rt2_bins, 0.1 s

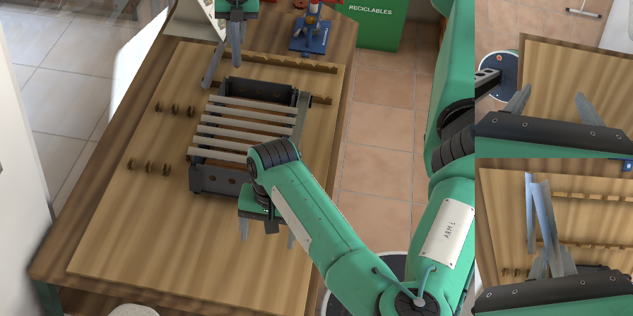R 656 -237 153, 1 -1 -100, -95 -32 0, 23. L 403 373 142, -1 0 -100, 100 8 -1, 80. Base. Camera 252 1129 1121, 19 -68 -71, -96 -29 2

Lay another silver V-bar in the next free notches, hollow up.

0 124 135 128 129 128 142 255 128 128 128 128 128 128 70 128 128 128
